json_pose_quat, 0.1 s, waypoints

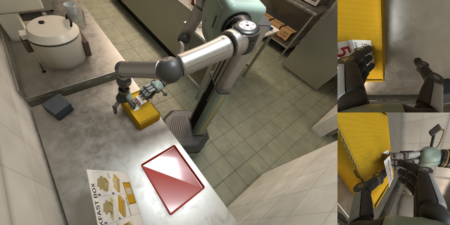R 469 138 928, 81 47 -34, 30 17 94, 23, tips 0 -24 145, 23 17 146, 0 16 147, -23 16 146. L 593 205 899, 6 4 -100, 87 49 7, 97, tips 0 58 145, 23 -55 146, 0 -57 146, -23 -54 147. Base. Camera 527 842 1780, -20 -55 -81, -98 13 15
{"right": {"position": [0.469, 0.138, 0.928], "rotation": [0.283, 0.411, 0.709, 0.498], "gripper": 0.023, "thumb": [0.000, -0.024, 0.145], "index": [0.023, 0.017, 0.146], "middle": [0.000, 0.016, 0.147], "ring": [-0.023, 0.016, 0.146]}, "left": {"position": [0.593, 0.205, 0.899], "rotation": [0.019, 0.502, 0.864, 0.031], "gripper": 0.097, "thumb": [0.000, 0.058, 0.145], "index": [0.023, -0.055, 0.146], "middle": [0.000, -0.057, 0.146], "ring": [-0.023, -0.054, 0.147]}, "base": [0.000, 0.000, 0.000]}

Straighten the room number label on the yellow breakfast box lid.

{"right": {"position": [0.469, 0.138, 0.927], "rotation": [0.285, 0.414, 0.707, 0.498], "gripper": 0.022, "ring": [-0.023, 0.016, 0.147]}, "left": {"position": [0.592, 0.205, 0.891], "rotation": [0.023, 0.503, 0.863, 0.045], "gripper": 0.095, "thumb": [0.000, 0.057, 0.145], "index": [0.023, -0.058, 0.147], "middle": [0.000, -0.055, 0.146], "ring": [-0.023, -0.058, 0.148]}}
